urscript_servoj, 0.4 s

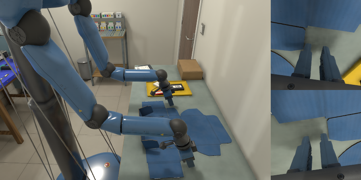R joints 0 18 70 1 -68 -6, 620 -215 29, 34 1 -94, -10 99 -3, 20. L joints -1 10 82 -4 -72 9, 571 221 28, 34 7 -94, -13 99 2, 20. Torso joints 816. Base. Camera 440 -715 745, -9 83 -55, 100 8 -3
servoj([0.0024, 0.3140, 1.2233, 0.0092, -1.1874, -0.1089]) # right
rq_move(200) # right
servoj([-0.0212, 0.1685, 1.4228, -0.0767, -1.2505, 0.1557]) # left
rq_move(201) # left
set_torso([0.816])
set_base([0.000, 0.000, 0.0000])

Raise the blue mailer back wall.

servoj([0.0039, 0.3157, 1.2107, 0.0097, -1.1772, -0.1107]) # right
rq_move(255) # right
servoj([-0.0259, 0.1715, 1.4088, -0.0870, -1.2425, 0.1612]) # left
rq_move(255) # left
